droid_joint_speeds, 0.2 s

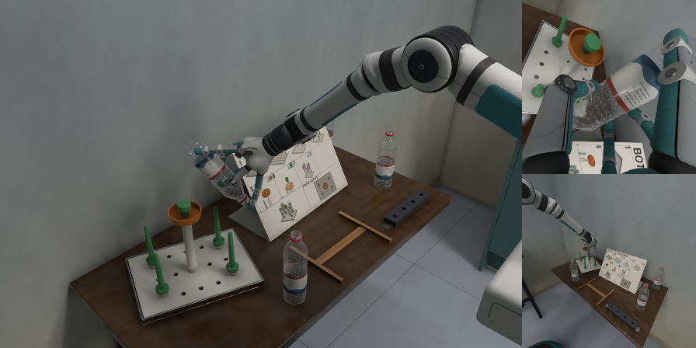R joints 3 65 69 -93 -30 157, 873 82 293, 64 46 -62, 58 -81 0, 61, tips 0 -38 147, 105 -34 136, 22 31 146, -23 32 147, -105 -34 136. Torso joints 964. Base. Camera 45 790 997, 59 -60 -54, -72 -69 -2

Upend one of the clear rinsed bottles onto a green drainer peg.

[0.00, -0.02, 0.03, 0.02, 0.00, -0.03, 0.71, 0.000, 0.000, 0.000, 0.000, 0.000, 0.000, 0.000, 0.000, 0.000, 0.000, 0.000, 0.000, 0.000, 0.000, 0.000, 0.000, 0.117, 0.000, 0.00]
